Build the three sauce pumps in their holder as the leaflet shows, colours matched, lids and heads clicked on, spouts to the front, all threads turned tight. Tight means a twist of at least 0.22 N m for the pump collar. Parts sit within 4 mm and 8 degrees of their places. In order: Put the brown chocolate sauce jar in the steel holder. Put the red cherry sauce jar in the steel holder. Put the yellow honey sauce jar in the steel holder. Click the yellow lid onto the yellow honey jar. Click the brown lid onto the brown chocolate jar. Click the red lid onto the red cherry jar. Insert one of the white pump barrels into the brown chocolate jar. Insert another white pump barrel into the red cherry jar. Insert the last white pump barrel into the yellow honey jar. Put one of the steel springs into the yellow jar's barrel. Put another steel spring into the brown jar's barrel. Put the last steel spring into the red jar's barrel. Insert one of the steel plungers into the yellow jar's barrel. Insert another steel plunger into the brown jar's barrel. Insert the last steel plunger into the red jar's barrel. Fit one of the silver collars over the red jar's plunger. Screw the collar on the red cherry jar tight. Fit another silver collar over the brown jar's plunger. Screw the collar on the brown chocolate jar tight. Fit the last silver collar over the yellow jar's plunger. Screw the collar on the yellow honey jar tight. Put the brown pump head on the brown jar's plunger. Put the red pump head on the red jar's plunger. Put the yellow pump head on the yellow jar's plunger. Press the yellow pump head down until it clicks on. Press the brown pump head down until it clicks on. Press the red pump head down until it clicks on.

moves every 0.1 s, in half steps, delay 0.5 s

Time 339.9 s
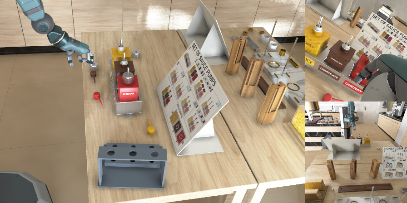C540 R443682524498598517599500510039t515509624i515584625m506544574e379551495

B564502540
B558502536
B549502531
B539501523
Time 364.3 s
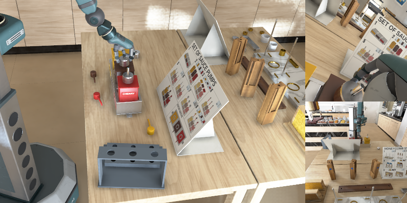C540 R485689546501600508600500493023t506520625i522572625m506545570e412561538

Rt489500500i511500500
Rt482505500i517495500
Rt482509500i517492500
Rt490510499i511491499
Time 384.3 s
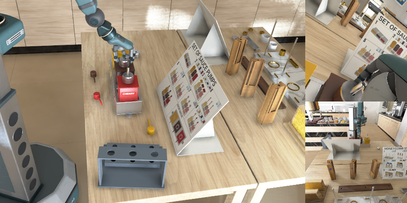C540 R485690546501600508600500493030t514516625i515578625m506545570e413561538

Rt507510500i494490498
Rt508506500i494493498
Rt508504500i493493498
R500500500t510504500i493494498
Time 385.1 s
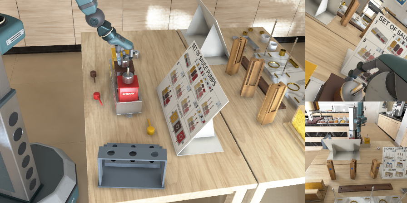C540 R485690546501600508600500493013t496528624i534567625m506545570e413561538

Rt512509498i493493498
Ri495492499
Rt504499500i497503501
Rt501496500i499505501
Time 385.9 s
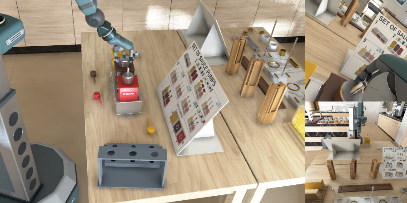C540 R485690546501600508600500493025t514519625i515573625m506545570e413561538

Rt486510499i513491499
Rt495510500i505491499
Rt503511501i497490499
Rt507511500i494490498
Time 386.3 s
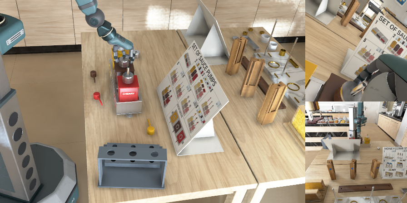C540 R485690546501600508600500493031t512515625i518577625m506545570e413561538

Rt508507501i494492499
Rt508505500i494493498
Rt510504500i494494498
Rt511504500i492494498
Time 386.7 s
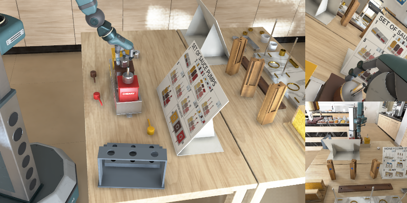C540 R485690546501600508600500493017t493524624i535568625m506545570e413561538

Rt512504499i491495498
Rt513505499i490495498
Rt514506498i491494498
Rt512507499i492493499
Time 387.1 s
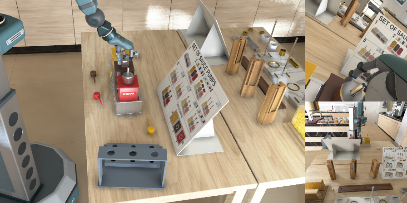C540 R485690546501600508600500493013t496527625i533567625m506545570e413561538

Rt510509499i494493499
Rt505499500i496502500
Rt503496500i499505500
R500500500t501495500i500506500
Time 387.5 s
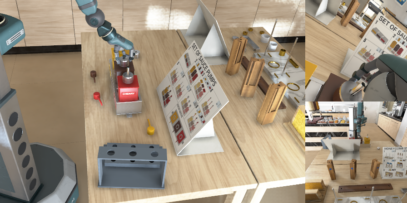C540 R485690546501600508600500493020t504522625i524571625m506545570e413561538

Rt496497500i505504500
Rt487500500i512499500
Rt482506500i518494500
Rt483509499i517492500
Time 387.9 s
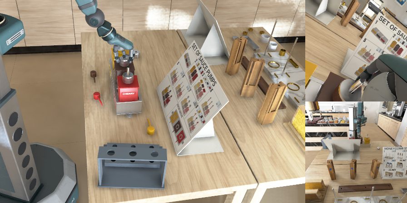C540 R485690546501600508600500493023t513520625i515572625m506545570e413561538

Rt492510499i509492499
Rt501510500i500491499
Rt506511500i494489498
Rt508507501i494491499
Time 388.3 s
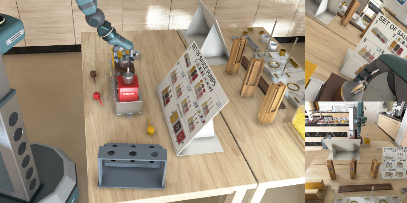C540 R485690546501600508600500493030t509516625i520577625m506545570e413561538

Ri494493499
Rt509504500i494494498
Rt510504500i493494498
Rt511504499i491495498
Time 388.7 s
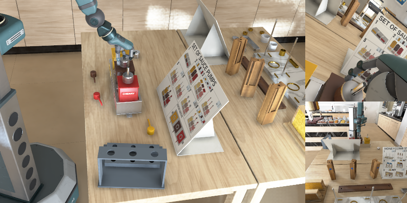C540 R485690546501600508600500493015t494526624i536568625m506545570e413561538

Rt512505499i490495498
Rt513506498i490494498
Rt513508498i492493498
Rt511509498i493493498
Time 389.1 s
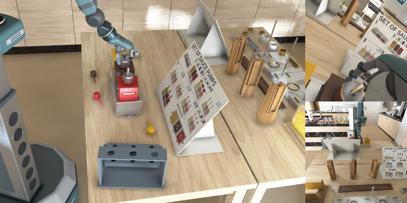C540 R485690546501600508600500493014t497526625i532567625m506545570e413561538

Rt506501500i496502500
Rt503499500i498504501
Rt501496500i499505501
Rt498497500i502504500
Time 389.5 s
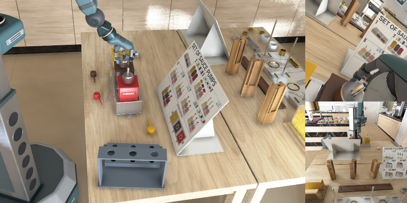C540 R485690546501600508600500493023t506520625i522571625m506545570e413561538

Rt491499500i509501500
R500502500t483504500i516496500
Rt481508500i518492500
Rt488510499i512491499
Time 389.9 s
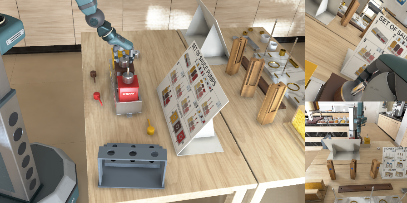C540 R485690546501600508600500493027t514518625i515575625m506545570e413561538

Rt497510499i503491499
Rt505511500i497490499
Rt507510500i494490498
Rt508506501i494492499
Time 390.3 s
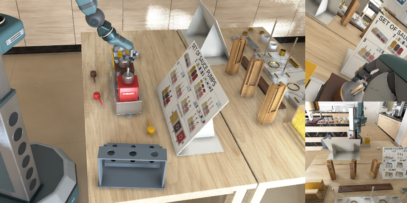C540 R485690546501600508600500493030t505516625i524577626m506545570e413561538

Rt509504501i494493499
Rt510504500i493494498
Rt511504500i492494498
Rt512504499i491495498
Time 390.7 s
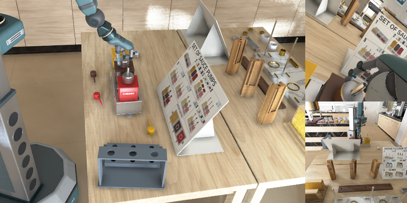C540 R485691546501600508600500493013t495528624i535567625m506545570e413562538

Rt513505499i490494498
Rt514506499i491494498
Rt512508498i492493498
Rt510509498
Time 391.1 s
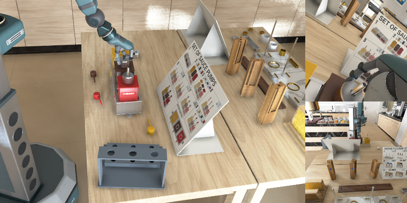C540 R486691546501600508600500493016t498526625i531569625m506545570e413562538

Rt505498500i497502500
Rt502496500i499505500
Rt500496500i500506500
Rt494498500i506503500
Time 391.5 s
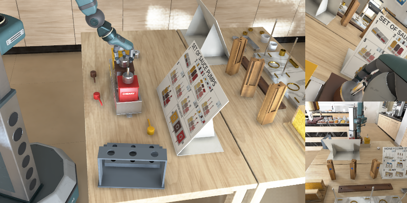C540 R485691546501600508600500493023t509520625i519572625m506545570e413562538

Rt486502500i514498500
Rt481506500i518493500
Rt484508499i515492500
Rt494510499i507491500
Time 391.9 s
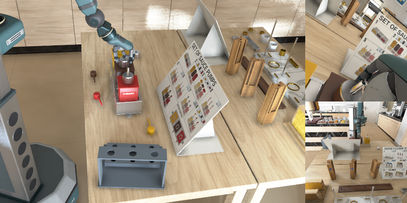C540 R485691546501600508600500493028t514517625i515576625m506545570e413562538

Rt503511500i499490499
Rt507511500i494489498
Rt508507501
Rt508505501i494493499
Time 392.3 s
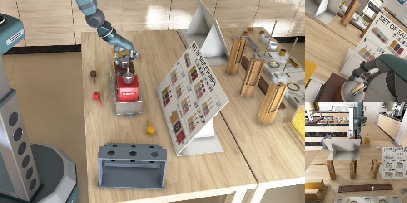C540 R485691546501600508600500493025t497519625i531573625m506545570e413562538

Rt508504500i493494498
Rt510504499i492495498
Rt511504499i491495498
Rt513505499i491495498
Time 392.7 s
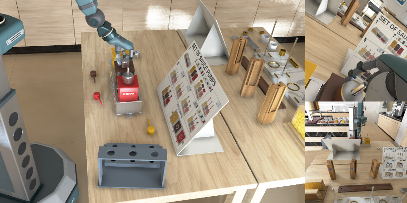C540 R485691546501600508600500493012t496528624i534566625m506545570e413562538

Rt514506499i491494498
Rt513508498i492493498
Rt510509498i493492498
Rt505500499i495501500
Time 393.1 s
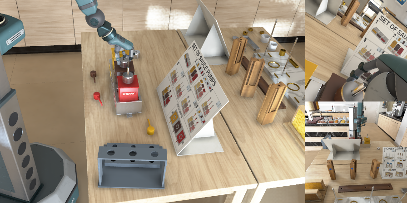C540 R485691546501600508600500493018t500524624i529569625m506545570e413562538

Rt503498500i498504501
Rt501497500i499506500
Rt497498500i504504500
Rt489500500i511500500
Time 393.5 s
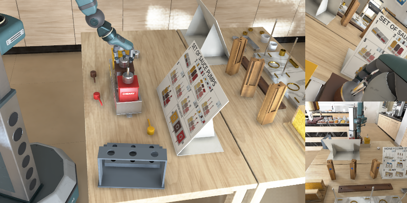C540 R485691546501600508600500493024t511519625i518572625m506545570e413562538

Rt482505500i517495500
Rt482508500i517492500
Rt489509500i510491500
Rt499510500i502491499
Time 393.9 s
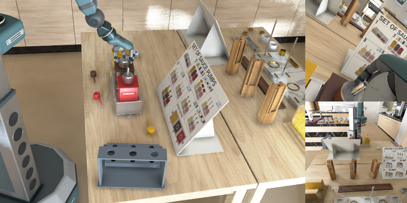C540 R485691546501600508600500493030t515516624i515577625m506545570e413562538

Rt505512500i495490498
Rt507511500i494490498
Rt508506501i494492499
R500500500t509504501i494493499
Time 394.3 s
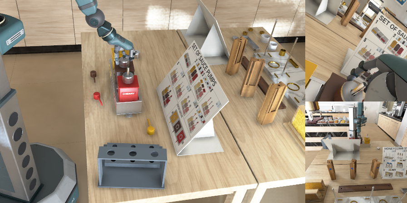C540 R485691546501600508600500493023t495521625i534572625m506545570e413562538

Rt510503500i492494498
Rt511504499i491494498
Rt513504499i491494498
Rt513505499i491494498
Rt514507499i492493498
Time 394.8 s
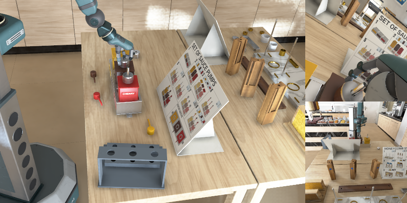C540 R485691546501600508600500493013t496528624i534567625m506545570e413562538

Rt512508498i493493498
Rt510509498i495492498
Rt505506499i497495499
Rt503499500i499502500
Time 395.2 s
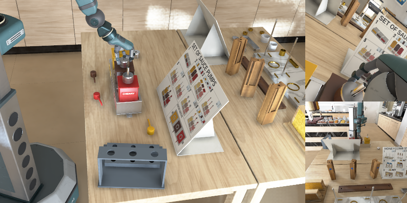C540 R486691546501600508600500493020t502523625i526570625m506545570e413562538

Rt503495500i499507500
Rt503495500
Ri500504500
hold
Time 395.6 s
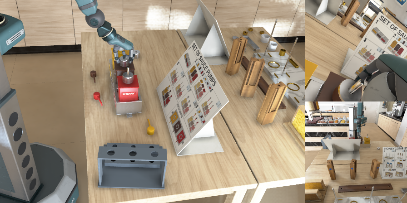C540 R485691546501600508600500494023t512521624i516572625m506545570e413562538

hold
hold
Rm500499502
Rm500499504
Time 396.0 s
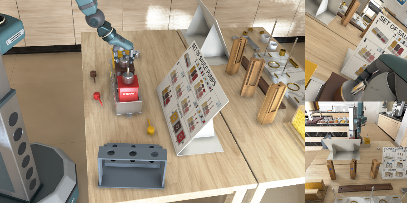C540 R485691546501600508600500494029t514516624i514577625m506545570e413562538

Rm500499504
R500500500497496500500t500498500i500502500
R498500501494490500500
R500498503490486501500
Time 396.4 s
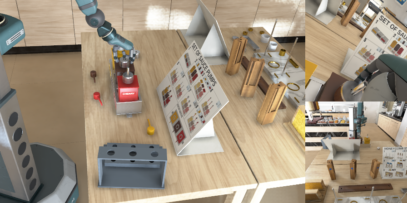C540 R485691546501600508600500493031t515515624i515578625m506545570e413562538

R500496503489482499500
R501496504486482499500
R500498503486480499500
R500498503487482500500
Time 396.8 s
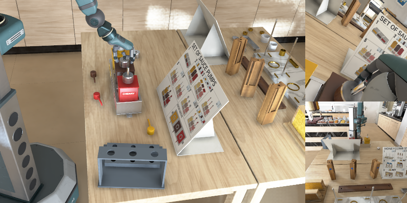C540 R485691546500600507600500495032t515514624i515579625m506544574e413562538

R500498503489484499500
R500498503492488499500
hold
hold
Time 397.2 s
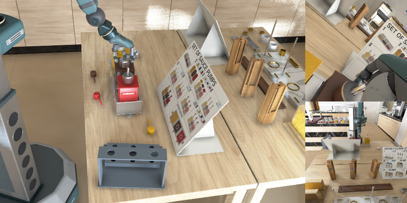C540 R485690547501600498600500508033t514513624i515580625m506544574e413561539

Rt501505500i501496500
Rt501506500i501490500
Ri500495500
Rt500504500i500501500
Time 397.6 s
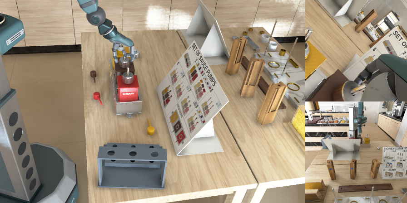C540 R485690547501600491598500518033t514513624i515580625m506544574e413561539

Ri500497500
Rt501513498i502485498m500500498
Rt502523494i503475494m500500497
Rt502526493i503473493m500500497
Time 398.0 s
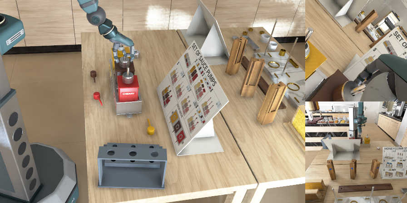C540 R485690547501600491598500518027t515517624i515575625m506544574e413561539

Rt502527492i503472492m500500497
R498504501m500500497
R500510500503502500500m500500497
R500510500506508500500m500500497
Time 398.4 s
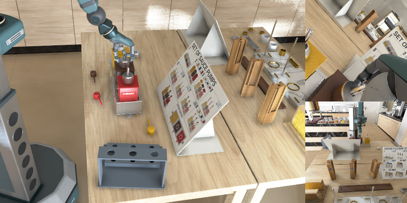C540 R485690547501600491598500518024t515520624i515574625m506544573e413561539

R499510498510514502500
R500510497513520502500t504527493m500500497
R499510496515524503500
R499510496517524501500t507527493m500500497
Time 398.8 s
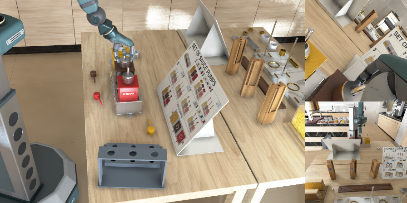C540 R485690547502600492598500518022t515521624i515573625m506544569e413561539

R499510496517524501500
R498510494516524500500
R498510494517524499500t509527493m500501499
R499510496517524499500
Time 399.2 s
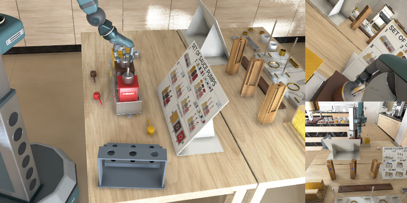C540 R486690547500600499600500507022t511521624i515573625m506544566e413562539

R499510496517524499500
R499510496516522497500t512527493
R499510496513518497500
R497510497509512498500
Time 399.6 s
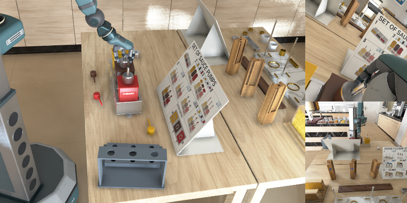C540 R485690547501599510600499491022t510521624i515573625m506544564e413562538

hold
Rt514527493
hold
Rt515527493
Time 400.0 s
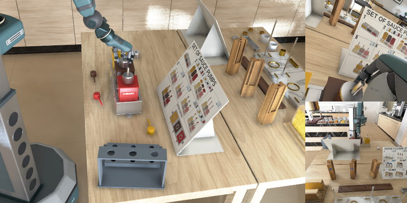C540 R485690546506597522597500475022t509522623i516572625m506545563e414562538

R500508497497496503500
R502508499493492504500t516527493i502474492
R500506500491490502500
R500506500493490501500t513522495i502479494
R500506500496494501500t505509499i502492499
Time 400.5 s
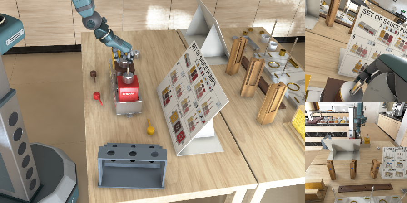C540 R485690546507597523596500473022t509522623i516572625m506545563e414562538

R500506500498498501500t499499500i502501500
Rt499497500i501503500
R500506497t499495500i500504500
Rt502492500i500507500m500499504
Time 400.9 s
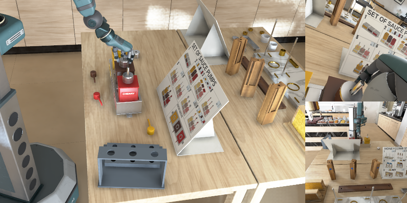C540 R485690547504598518598500480022t511521624i514572625m506545563e413562538

Rt504493500i500506500m500500506
Rt504497500i500503500m500500506
Rm500500506
Rm500499505
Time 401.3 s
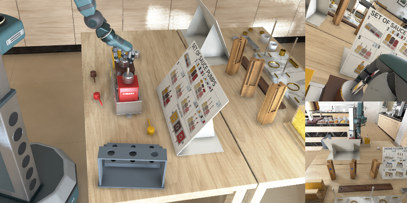C540 R485691547503599517598500482026t510519624i516576625m506545563e414562538

Rt501500501m500499504
hold
hold
R501500502496494501500i500499500
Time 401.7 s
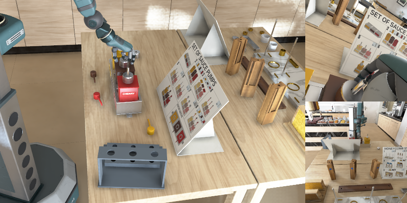C540 R485691546503599517598500481036t514512624i516582625m506544569e414562538

R500498503492488499500t501505500i500495500m500500499
R500498503489484499500t501501500i500499500m500501500
R500498503487482500500
R503496503487480500500t500498500m500500501
R501496504487480500500
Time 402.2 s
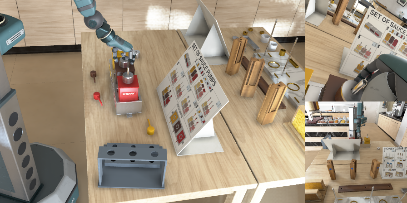C540 R485691546503599517598500481035t515512625i516581625m506543574e414562538

R500498503487482500500
R500498503487482500500
R500498503487482500500
R500496503487482500500
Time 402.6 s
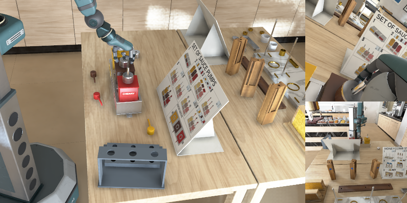C540 R485691546502600510600499492032t516514625i516579625m506544574e414562538

R500496503489484499500
R500498503492486499500
R500500503494492500500
hold
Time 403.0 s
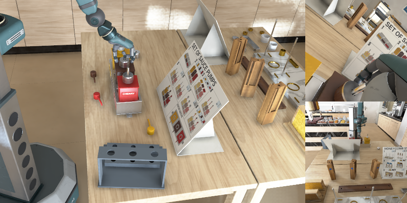C540 R485690547501600500600499505034t515513625i516580625m506544575e413561539

hold
Rt500506500i500494500
Rt500503500i500497500
Rt500512498i500489499m500500498
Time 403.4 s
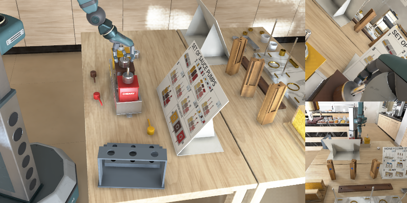C540 R485690547502600492599500517034t515513625i516580625m506544575e413561539

Rt501522496i502480496m500500497
Rt502527493i503474493m500500497
Rm500500497
Rt502527492i503473492m500500497
